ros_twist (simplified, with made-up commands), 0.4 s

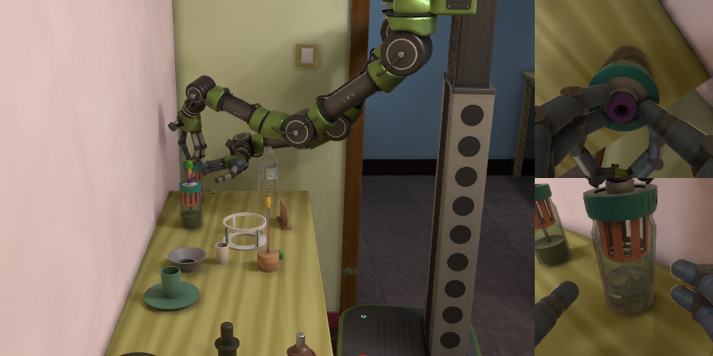R 685 -29 76, 60 77 -21, 79 -62 0, 75, tips 0 -46 145, 12 45 147, -12 46 146. L 730 19 157, -4 4 -100, 79 -62 -6, 23, tips 0 21 145, 12 -19 146, -12 -20 146. Camera 205 2053 823, 13 -93 -33, -99 -14 0

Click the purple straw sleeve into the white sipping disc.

right_twist: {linear: {x: 0.000, y: 0.000, z: 0.000}, angular: {x: 0.00, y: 0.00, z: 0.00}}
right_gripper: {position: 0.075}
right_thumb: {thumb_x: 0.000, thumb_y: 0.000, thumb_z: 0.000}
right_index: {index_x: 0.000, index_y: 0.000, index_z: 0.000}
right_middle: {middle_x: 0.000, middle_y: 0.000, middle_z: 0.000}
left_twist: {linear: {x: -0.020, y: 0.016, z: 0.038}, angular: {x: -0.16, y: -0.20, z: 0.00}}
left_gripper: {position: 0.025}
left_thumb: {thumb_x: 0.000, thumb_y: 0.000, thumb_z: 0.000}
left_index: {index_x: 0.000, index_y: 0.000, index_z: 0.000}
left_middle: {middle_x: 0.000, middle_y: 0.000, middle_z: 0.000}
